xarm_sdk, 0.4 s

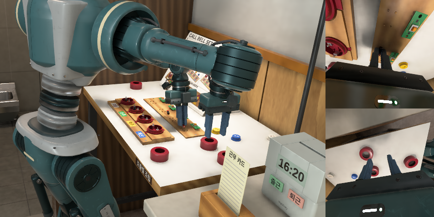R 280 -356 116, 0 0 -100, -94 34 0, 42. L 406 -117 28, -8 -25 -97, 95 -32 0, 8. Base. Camera -546 -920 575, 67 64 -37, 71 -70 7
right.set_servo_cartesian([280.0, -355.5, 116.4, -179.9, 0.2, -109.9])
right.set_gripper_position(324)
left.set_servo_cartesian([406.5, -116.7, 28.4, -180.0, 15.2, 71.3])
left.set_gripper_position(65)
base.move(0.0, 0.0, 0.0)

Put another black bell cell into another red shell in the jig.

right.set_servo_cartesian([279.9, -355.3, 116.5, -179.9, 0.2, -109.9])
left.set_servo_cartesian([374.4, -73.9, 72.1, -180.2, 15.1, 70.8])
left.set_gripper_position(3)
base.move(0.0, 0.1, 0.0)
